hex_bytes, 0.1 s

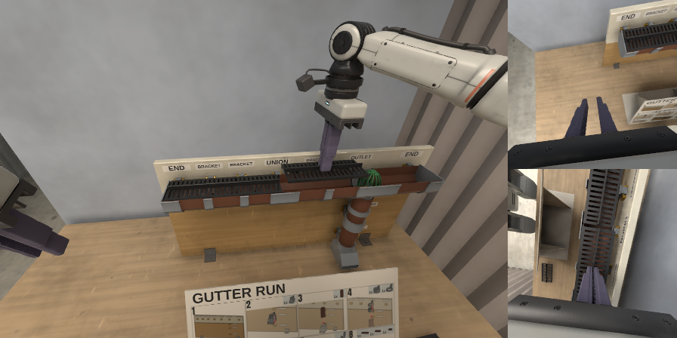R 175 268 433, 0 100 0, -12 0 99, 3. L -312 264 195, -4 94 34, 99 1 11, 22. Base. Camera 659, 0 54 84, 100 0 0

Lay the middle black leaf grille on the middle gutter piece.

8007F2840800800800FFF800800800800800800D44800800800
